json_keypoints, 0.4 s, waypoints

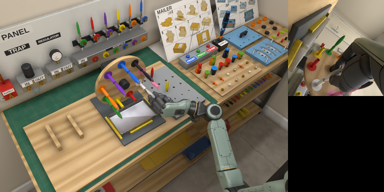R 180 -607 937, 32 -95 4, 94 32 8, 0, tips 19 43 148, 22 68 150, 8 54 76, -14 52 68. Base. Camera 517 27 1732, -28 -61 -74, -92 39 3
{"arm": {"points": [141.1, -493.0, 932.3, 170.3, -609.8, 935.9, 189.2, -603.3, 937.6], "thumb": [18.7, 42.9, 147.6], "index": [22.5, 67.8, 149.7], "middle": [7.9, 53.9, 76.0], "ring": [-13.7, 52.0, 67.8]}, "base": [0.0, 0.0, 0.000]}

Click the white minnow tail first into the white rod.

{"arm": {"points": [142.2, -510.5, 932.4, 171.3, -627.2, 936.2, 190.2, -620.8, 937.9], "thumb": [27.3, 69.4, 137.3], "index": [27.1, 42.0, 138.6], "middle": [7.9, 54.0, 75.9], "ring": [-13.7, 52.1, 67.8]}, "base": [0.1, 0.0, 0.000]}
